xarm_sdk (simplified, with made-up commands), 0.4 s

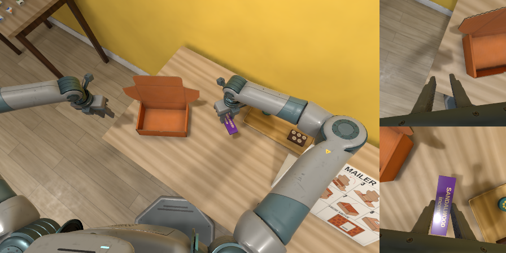R 591 -269 129, 0 0 -100, 44 -90 0, 39. L 566 276 162, 9 -8 -99, -1 -100 8, 35. Base. Camera 182 -162 1042, 37 6 -93, 7 -100 -4
right.set_servo_cartesian([591.0, -268.8, 129.0, 179.8, 0.1, 25.9])
right.set_gripper_position(260)
left.set_servo_cartesian([565.8, 276.1, 161.9, 175.2, -5.2, 0.1])
left.set_gripper_position(231)
base.move(0.0, 0.0, 0.0)

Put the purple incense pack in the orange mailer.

right.set_servo_cartesian([577.0, -127.1, 136.3, 180.0, -0.1, 55.2])
right.set_gripper_position(237)
left.set_servo_cartesian([565.7, 276.5, 161.7, 175.2, -5.2, 0.1])
base.move(0.0, 0.1, 0.0)
